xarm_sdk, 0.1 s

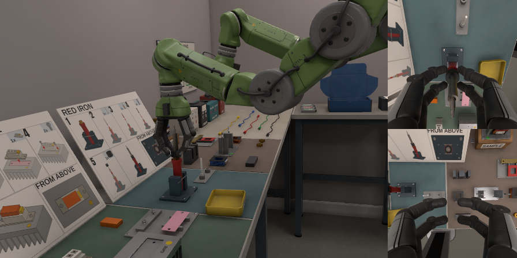R 513 -198 237, 30 0 -95, 0 -100 0, 17, tips 18 -17 131, 18 16 130, -18 16 130, -18 -16 130. L 561 55 135, 0 0 -100, -100 2 0, 18, tips 18 17 147, 18 -17 147, -18 -17 146, -18 17 147. Base. Camera 211 882 382, 33 -92 -21, -95 -32 -6
right.set_servo_cartesian([513.2, -198.5, 236.7, 180.0, -17.3, -0.2])
right.set_gripper_position(114)
right.move_thumb(18.4, -16.5, 130.8)
right.move_index(18.4, 16.4, 130.3)
right.move_middle(-18.4, 16.4, 130.3)
right.move_ring(-18.4, -16.4, 130.3)
left.set_servo_cartesian([561.2, 54.8, 135.0, 180.0, 0.2, -91.4])
left.set_gripper_position(122)
left.move_thumb(18.4, 16.9, 146.7)
left.move_index(18.4, -17.3, 146.5)
left.move_middle(-18.4, -17.2, 146.5)
left.move_ring(-18.4, 17.4, 146.6)
base.move(0.0, 0.0, 0.0)

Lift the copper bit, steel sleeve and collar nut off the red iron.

right.set_servo_cartesian([513.3, -198.5, 236.7, 180.0, -17.3, -0.2])
right.set_gripper_position(116)
right.move_thumb(18.4, -16.7, 130.9)
right.move_index(18.4, 16.9, 130.5)
right.move_middle(-18.4, 16.9, 130.5)
right.move_ring(-18.4, -16.9, 130.5)
left.set_servo_cartesian([561.0, 55.0, 139.8, 179.9, 0.2, -114.0])
left.set_gripper_position(123)
left.move_thumb(18.4, 17.7, 146.5)
left.move_index(18.4, -17.6, 146.7)
left.move_middle(-18.4, -17.3, 146.6)
left.move_ring(-18.4, 17.7, 146.8)
base.move(0.1, 0.1, 0.0)
